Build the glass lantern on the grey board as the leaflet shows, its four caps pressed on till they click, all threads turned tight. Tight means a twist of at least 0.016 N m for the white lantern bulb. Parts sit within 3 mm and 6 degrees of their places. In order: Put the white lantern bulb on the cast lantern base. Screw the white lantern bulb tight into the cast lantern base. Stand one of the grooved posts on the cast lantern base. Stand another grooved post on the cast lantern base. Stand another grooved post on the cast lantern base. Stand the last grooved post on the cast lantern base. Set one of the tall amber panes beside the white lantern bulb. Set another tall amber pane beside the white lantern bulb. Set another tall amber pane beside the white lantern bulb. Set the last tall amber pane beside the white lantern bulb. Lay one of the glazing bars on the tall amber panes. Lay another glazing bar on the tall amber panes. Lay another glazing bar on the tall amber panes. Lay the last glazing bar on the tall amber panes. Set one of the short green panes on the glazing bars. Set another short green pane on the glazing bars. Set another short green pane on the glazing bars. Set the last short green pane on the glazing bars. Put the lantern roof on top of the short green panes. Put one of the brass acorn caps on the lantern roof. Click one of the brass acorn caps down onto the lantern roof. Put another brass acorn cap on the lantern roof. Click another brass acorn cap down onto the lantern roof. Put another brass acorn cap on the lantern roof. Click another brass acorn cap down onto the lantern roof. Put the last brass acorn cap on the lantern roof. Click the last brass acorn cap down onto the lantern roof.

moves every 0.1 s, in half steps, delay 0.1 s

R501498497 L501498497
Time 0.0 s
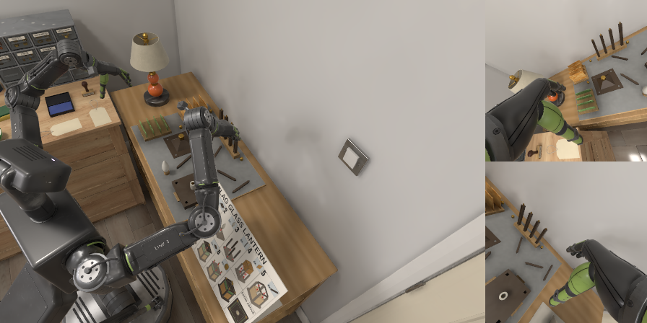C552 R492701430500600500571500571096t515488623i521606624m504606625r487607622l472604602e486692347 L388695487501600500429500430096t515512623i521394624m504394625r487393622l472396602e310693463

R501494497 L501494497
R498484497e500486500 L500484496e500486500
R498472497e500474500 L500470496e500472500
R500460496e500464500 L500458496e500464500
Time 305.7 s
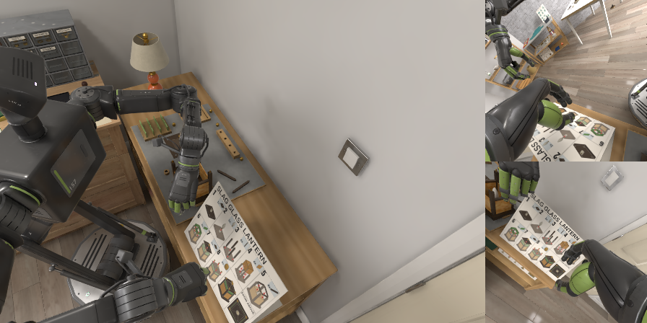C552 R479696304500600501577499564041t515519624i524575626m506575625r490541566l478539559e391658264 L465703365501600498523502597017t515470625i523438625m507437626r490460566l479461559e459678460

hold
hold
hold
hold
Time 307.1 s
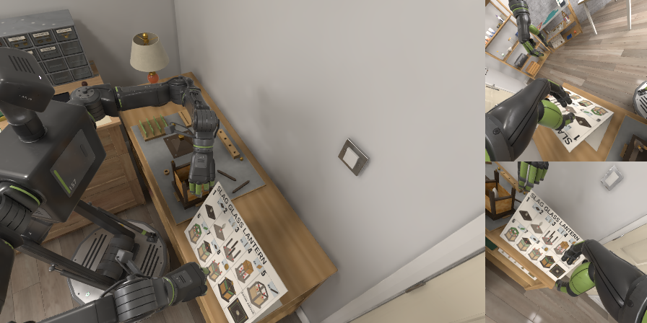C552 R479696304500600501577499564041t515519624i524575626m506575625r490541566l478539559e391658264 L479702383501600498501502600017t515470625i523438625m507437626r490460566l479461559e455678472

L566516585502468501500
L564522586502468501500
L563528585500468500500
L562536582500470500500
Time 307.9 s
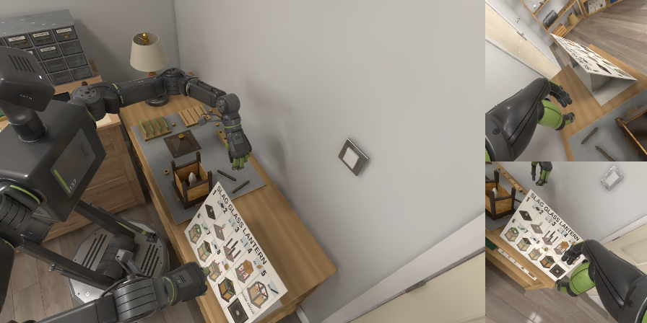C552 R479696304500600501577499564041t515519624i524575626m506575625r490541566l478539559e391658264 L508717419500600499455501589017t515470625i523438625m507437626r490460566l479461559e445683491

L548572566501476498500e491520508
L541580555501478498500e493528502
L535590546501482498500e494530498
L528596535501486498500
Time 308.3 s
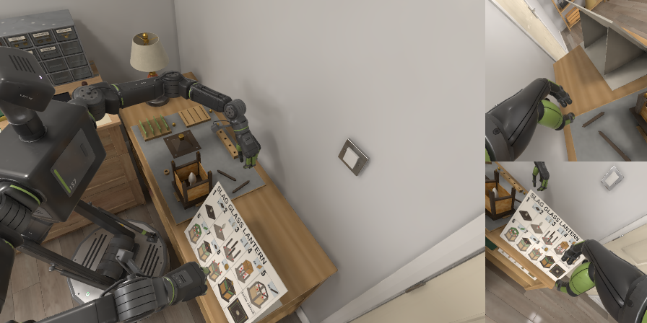C552 R479696304500600501577499564041t515519624i524575626m506575625r490541566l478539559e391658264 L519734432500600499439501579017t515470625i523438625m507437626r490460566l479461559e442688493

L520600526500490500500
L510600516500494500500
L502594507
L499570502
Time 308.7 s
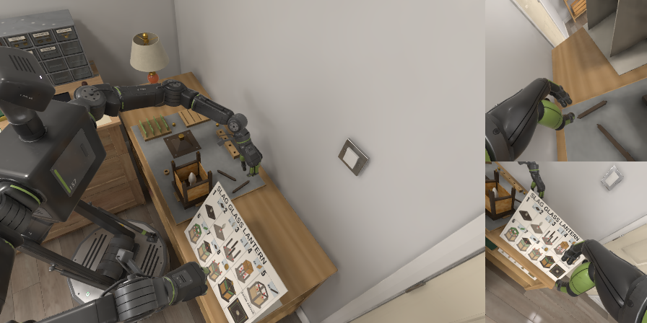C552 R479696304500600501577499564041t515519624i524575626m506575625r490541566l478539559e391658264 L523757438499600499434500575017t515470625i523438625m507437626r490460566l479461559e442696490

L498542499
L498518499
hold
L497498500
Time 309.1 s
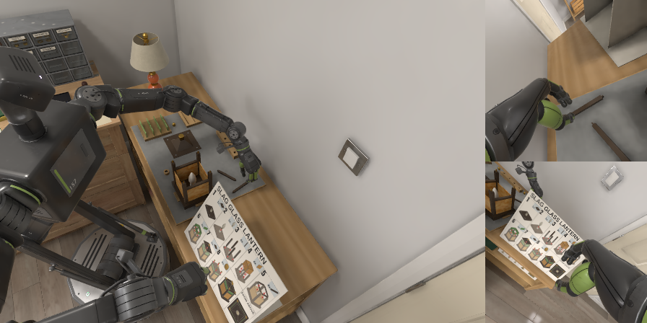C552 R479696304500600501577499564041t515519624i524575626m506575625r490541566l478539559e391658264 L523765437500600499434501575017t515470625i523438625m507437626r490460566l479461559e442702488

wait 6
L498496499
hold
hold
hold
L487508490
L478520480501498498500
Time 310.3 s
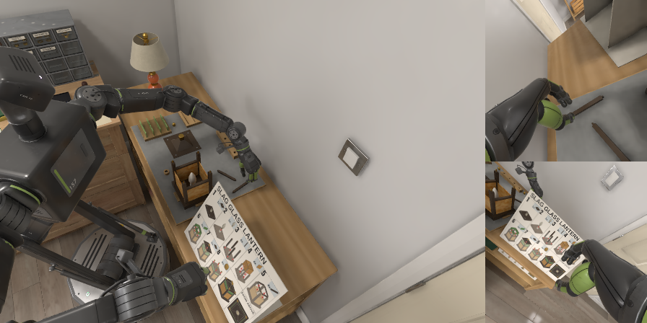C552 R479696304500600501577499564041t515519624i524575626m506575625r490541566l478539559e391658264 L523765437500600499434501575017t515470625i523438625m507437626r490460566l479461559e442702488

L475530477e497506500
L476534479
L484532488
L491526495
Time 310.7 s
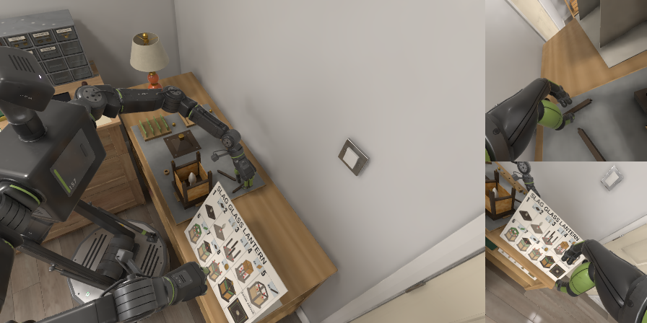C552 R479696304500600501577499564041t515519624i524575626m506575625r490541566l478539559e391658264 L518773432500600500433501575017t515470625i523438625m507437626r490460566l479461559e441703488

L497512500
hold
Lt500499500
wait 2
Lt499500499
Lt499494500i501504501m499506500
L500498500
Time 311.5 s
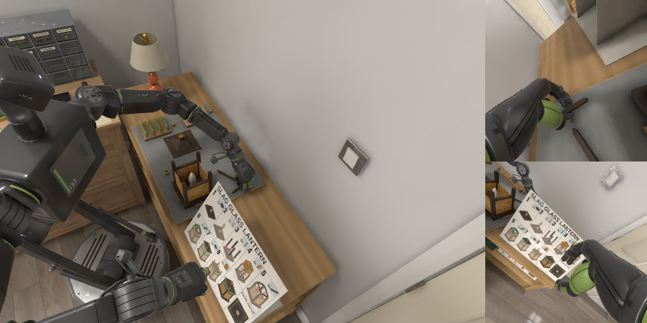C552 R479696304500600501577499564041t515519624i524575626m506575625r490541566l478539559e391658264 L518775432500600500433501575017t516469625i523438625m507437626r490460566l479461559e440705487

Li500505500m500506499
L497498500502500501500t500494499i500508499m500506499
Lt500499499m500501499
Lt501494498i499503499m500502499
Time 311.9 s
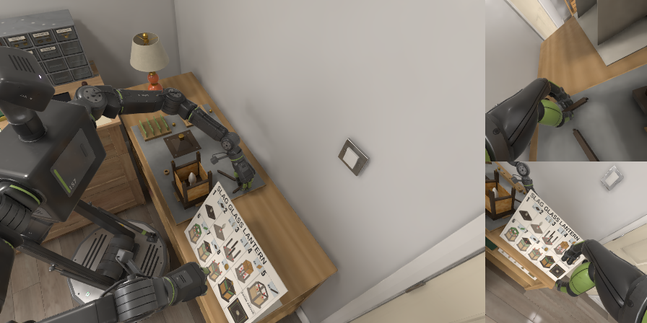C552 R479696304500600501577499564041t515519624i524575626m506575625r490541566l478539559e391658264 L518775432500600500433500575007t515465625i524442626m506442626r490460566l479461559e440705487

Lt502484495i498505498m500506497r500500498l500499499
Lt503475491i497508496m499510495r500500497l501500497
Lt503474489i498511495m499512494l501499497
Lt503476490i498512495m499513494r500500497
